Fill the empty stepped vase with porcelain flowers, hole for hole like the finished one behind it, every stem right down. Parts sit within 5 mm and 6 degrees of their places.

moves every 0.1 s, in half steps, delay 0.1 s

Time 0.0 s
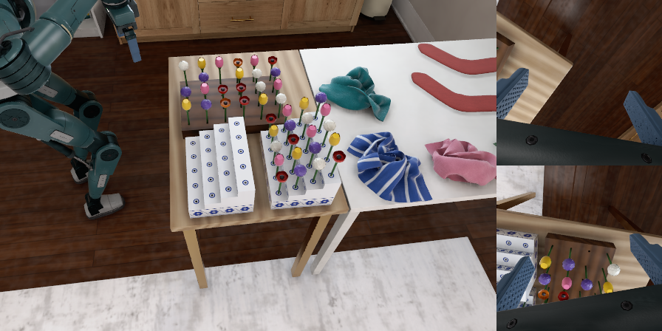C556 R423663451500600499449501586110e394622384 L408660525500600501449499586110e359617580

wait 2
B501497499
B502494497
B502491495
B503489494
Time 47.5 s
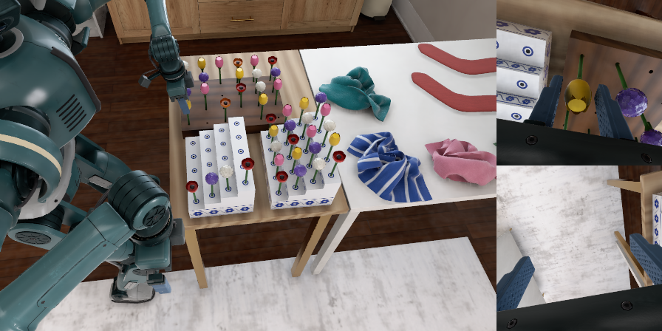C556 R468663305499600499488501599110e414622255 L459707440514599502487500599033e428637509

hold
hold
hold
L500484500
L500468500500500500490
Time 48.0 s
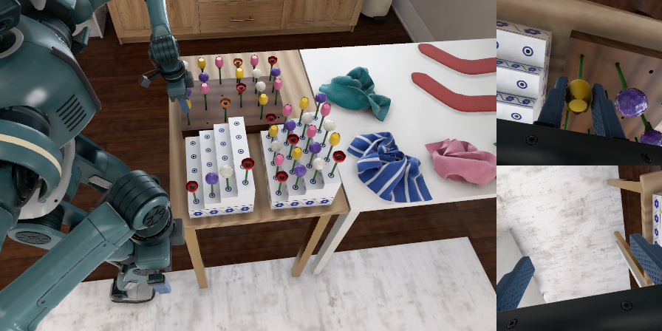C556 R468663305499600499488501599110e414622255 L459707440514599502487500599028e428637509

L500462500
L500464500
L500464500
L500462500e499474498
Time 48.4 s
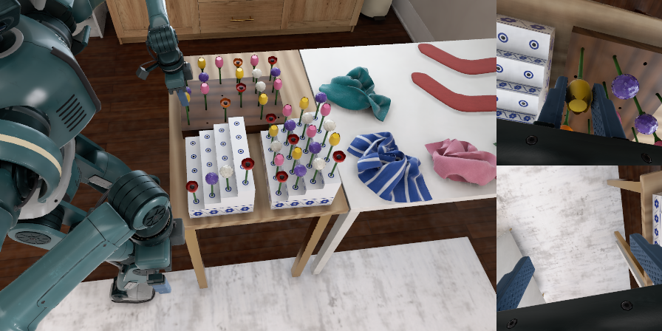C556 R468663305499600499488501599110e414622255 L459699440514599502487500599027e427634509

L505450493
L517438480
L534440457
L550448436
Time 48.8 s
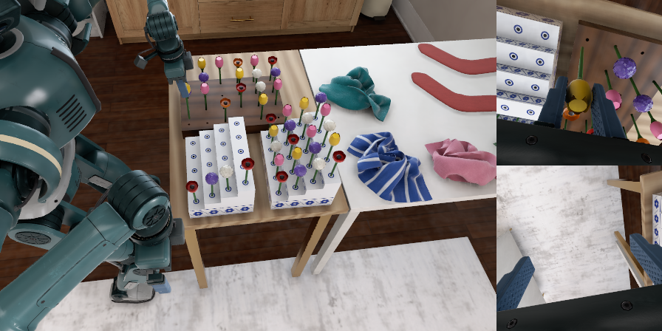C556 R468663305499600499488501599110e414622255 L462687437514599502487500599027e429628508

L559460427
L561468423
L564472419
L564474419
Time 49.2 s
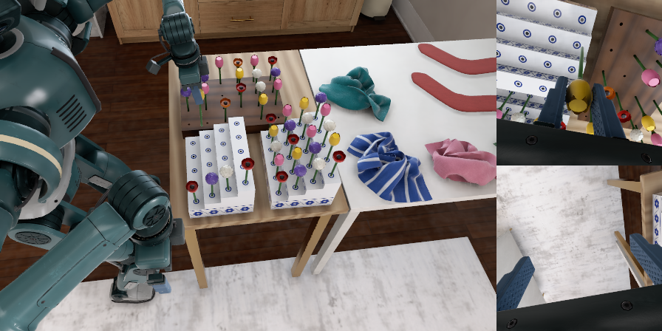C556 R468663305499600499488501599110e414622255 L474679421513599502486500599027e444623493

L565476421e548484419
L566478423e541484418
L568478422e536488413
L568480424e529490413
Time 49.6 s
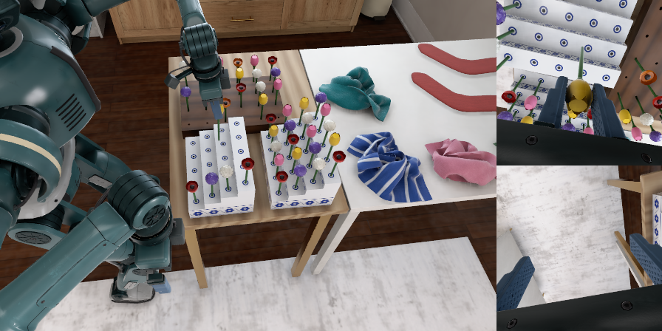C556 R468663305499600499488501599110e414621255 L489673403513599502486499599027e455620475

L565482430e524498416
L558488438e517500421
L543500453
L530510471
